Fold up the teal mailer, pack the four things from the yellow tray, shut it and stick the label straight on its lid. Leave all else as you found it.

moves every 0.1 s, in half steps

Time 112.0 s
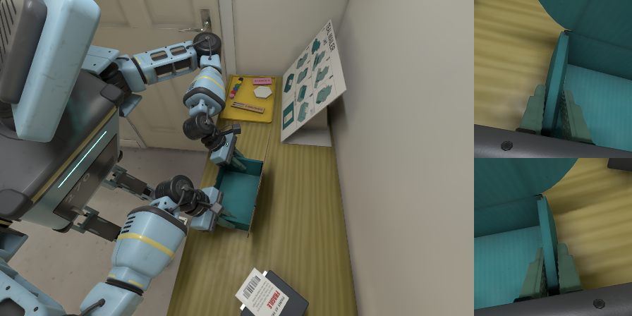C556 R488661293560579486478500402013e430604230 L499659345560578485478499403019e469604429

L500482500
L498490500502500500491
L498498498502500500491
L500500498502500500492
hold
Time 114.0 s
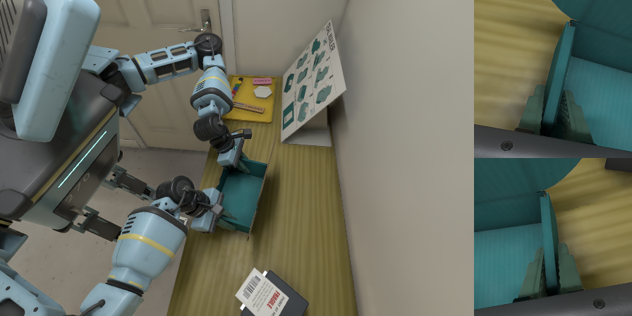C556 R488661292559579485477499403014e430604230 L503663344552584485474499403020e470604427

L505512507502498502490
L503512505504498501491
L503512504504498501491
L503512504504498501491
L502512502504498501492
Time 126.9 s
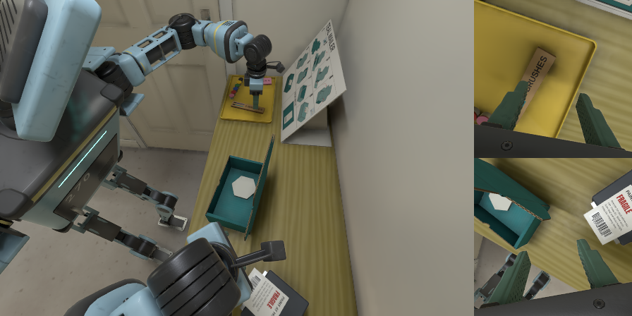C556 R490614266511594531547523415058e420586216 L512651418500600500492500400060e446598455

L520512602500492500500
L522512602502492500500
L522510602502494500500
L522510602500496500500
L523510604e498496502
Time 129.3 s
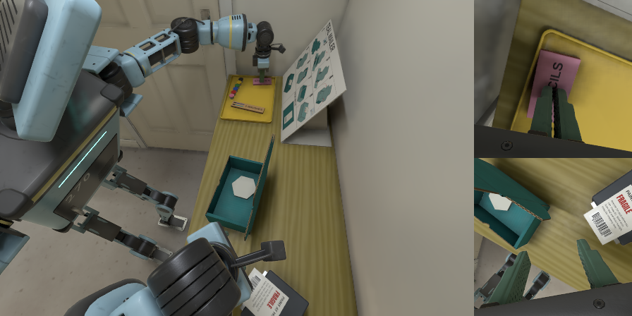C556 R490614266511594531547523415058e420586216 L521665468500600500498500400005e446602455

hold
L501502496
L500502492
L500502490
L498502490
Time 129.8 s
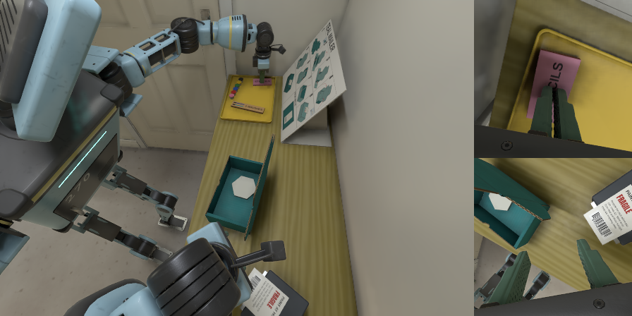C556 R490614266511594531547523415058e420586216 L521665467500600500498500400005e446602455

L500502490
L500502490
L500502488
L498502490
L500502490
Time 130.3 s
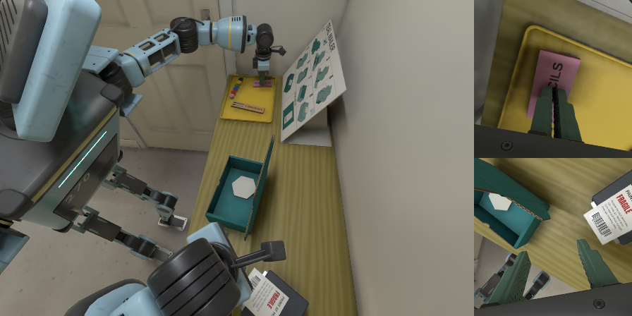C556 R490614266511594531547523415058e420586216 L521665464500600500498500400005e445602456

L500502490
L500502492
L499502496
hold
hold
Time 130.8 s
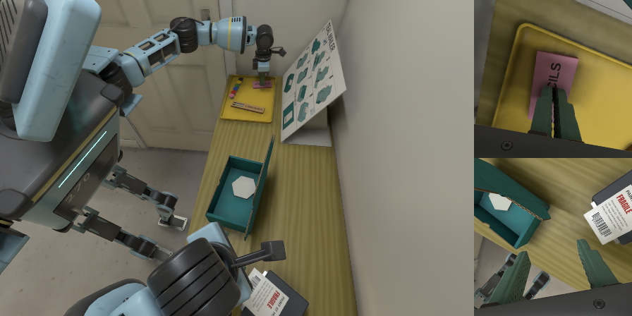C556 R490614266511594531547523415058e420586216 L521665463500600500498500400005e445602456

L500490500
L500478500500500500540
L500468500500500500540
L500466500500500500540
L500478500500500500538
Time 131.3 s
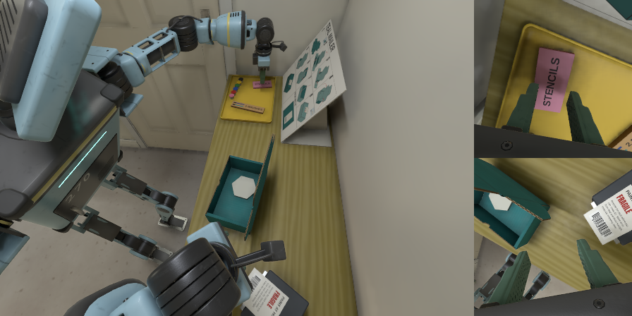C556 R490614266511594531547523415058e420586216 L521658463500600500498500400043e445601456

hold
hold
hold
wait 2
L502518502500496500500
L503534504500490500500
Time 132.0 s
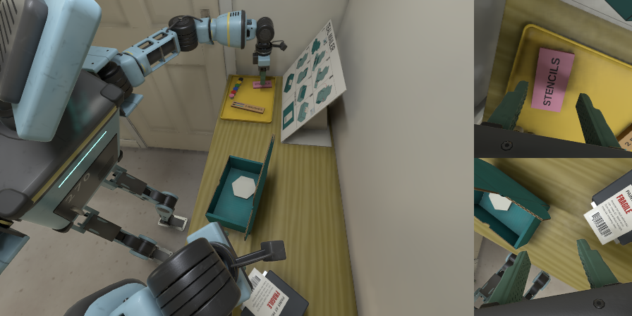C556 R490614266511594531547523415058e420586216 L521660463500600500499500400059e445601456

L500540502
L500536500
L500522500
hold
hold
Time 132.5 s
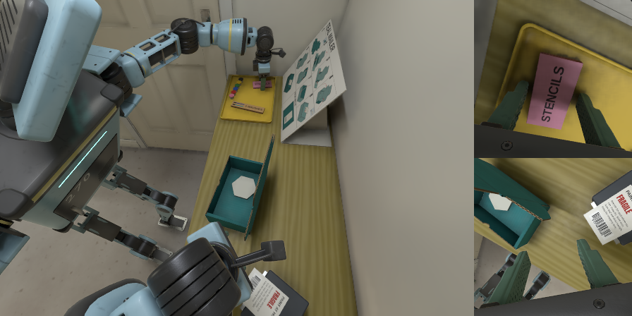C556 R490614266511594531547523415058e420586216 L521667463500600500502500400059e446603455

L500500500500500500482
hold
hold
hold
hold
hold
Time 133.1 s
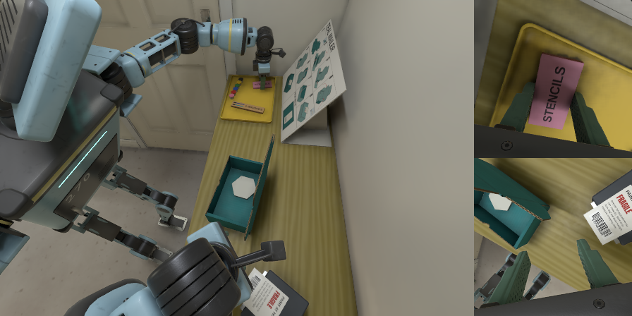C556 R490614266511594531547523415058e420586216 L521667463500600500502500400044e446603455

L500478500500500500497
L499452496
L496432480
L491426457
L484448430
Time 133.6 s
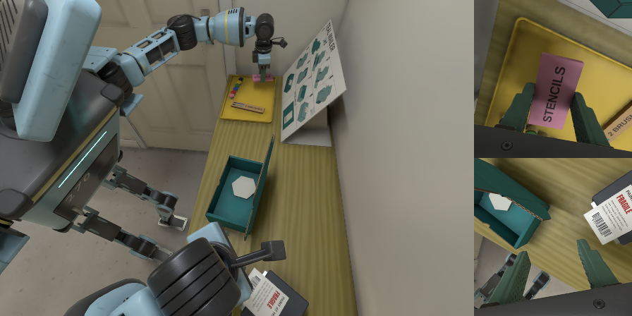C556 R490614266511594531547523415058e420586216 L520652456500600500502500400044e444600457

L480476408
L480490398
L477494396500502500500
Re500500502 L477494396498506500500e509492494
L479494396498510500500e518490488
